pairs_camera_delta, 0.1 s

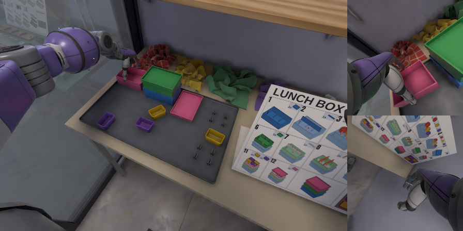R 327 174 226, -9 100 -4, 68 9 73, 46, tips 15 16 124, 21 78 125, 4 78 125, -12 79 122. L -192 -206 767, 0 59 81, -44 73 -53, 68, tips 15 10 124, 15 -103 124, 6 -43 74, -10 -40 66. Base. Head 24 54. Camera 566, 0 -59 -81

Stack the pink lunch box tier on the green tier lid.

R: position x=+0 y=+0 z=+0 grip=-1 thumb thumb_x=+0 thumb_y=+0 thumb_z=+1 index index_x=+0 index_y=+0 index_z=+0 middle middle_x=+0 middle_y=+0 middle_z=+0 ring ring_x=+0 ring_y=+0 ring_z=+0 | L: position x=+0 y=+7 z=+10 rotation rx=+0.0 ry=+0.0 rz=-0.1 grip=+1 thumb thumb_x=+0 thumb_y=+1 thumb_z=+0 index index_x=+0 index_y=-1 index_z=+0 middle middle_x=+0 middle_y=+0 middle_z=+0 ring ring_x=+0 ring_y=+0 ring_z=+0 | base forward=+0 left=+0 turn_left=+0.0 | head pan=+0.0 tilt=-0.1
